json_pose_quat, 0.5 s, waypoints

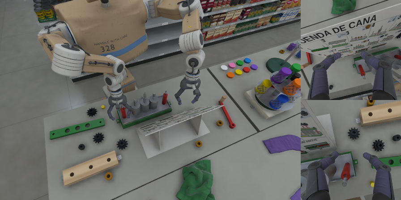R 379 -168 153, 36 -17 -92, -42 -91 0, 64, tips 0 -40 146, 0 40 147. L 545 131 276, 24 -11 -97, -43 -90 0, 51, tips 0 34 146, 0 -34 147. Base. Camera 783 -275 944, -43 33 -84, 56 83 3
{"right": {"position": [0.379, -0.168, 0.153], "rotation": [0.043, 0.956, -0.211, 0.197], "gripper": 0.064, "thumb": [0.000, -0.040, 0.146], "index": [0.000, 0.040, 0.147]}, "left": {"position": [0.545, 0.131, 0.276], "rotation": [0.030, 0.967, -0.219, 0.128], "gripper": 0.051, "thumb": [0.000, 0.034, 0.146], "index": [0.000, -0.034, 0.147]}, "base": [0.000, 0.000, 0.000]}

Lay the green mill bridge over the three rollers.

{"right": {"position": [0.385, -0.227, 0.118], "rotation": [0.068, 0.904, -0.393, 0.153]}, "left": {"position": [0.545, 0.132, 0.276], "index": [0.000, -0.034, 0.146]}}
